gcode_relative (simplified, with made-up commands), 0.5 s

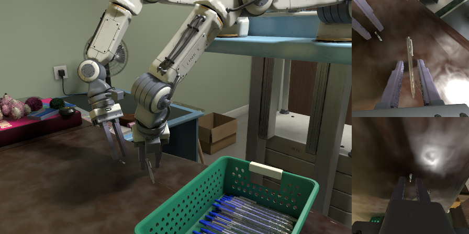R 782 -172 25, 0 44 -90, -100 0 0, 20. L 760 -63 26, -23 -39 -89, -86 50 0, 27. Camera 1161 473 387, -64 -69 -33, -73 69 -2

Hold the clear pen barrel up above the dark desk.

T1 G91 G1 X-0.2 Y0.3 Z-11.6
T2 G91 G1 X0.2 Y-0.1 Z-10.7
